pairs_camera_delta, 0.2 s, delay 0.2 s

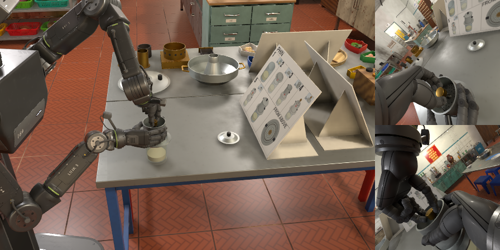R -112 4 1262, 52 -36 77, 85 28 -44, 72, tips 13 -3 104, 17 81 105, 3 81 105, -11 81 102, -23 78 90. L -112 -13 1252, 0 84 55, -24 53 -81, 20, tips 12 -23 105, 20 -55 106, 6 -56 106, -8 -34 55, -18 -33 50. Base. Camera 836, 0 -84 -55

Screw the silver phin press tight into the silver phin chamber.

R: position x=+0 y=+1 z=+0 rotation rx=+0.0 ry=-0.1 rz=+0.1 grip=-14 thumb thumb_x=-2 thumb_y=+29 thumb_z=+0 index index_x=-1 index_y=-14 index_z=+1 middle middle_x=+0 middle_y=-8 middle_z=+0 ring ring_x=+0 ring_y=-5 ring_z=+1 little little_x=+0 little_y=+0 little_z=+0 | L: position x=+0 y=+0 z=+0 rotation rx=+0.0 ry=+0.0 rz=+0.0 grip=-20 thumb thumb_x=+3 thumb_y=-26 thumb_z=-10 index index_x=-2 index_y=+14 index_z=-4 middle middle_x=-1 middle_y=+13 middle_z=-4 ring ring_x=+0 ring_y=+0 ring_z=-3 little little_x=+1 little_y=+0 little_z=-2 | base forward=+0 left=+0 turn_left=+0.0
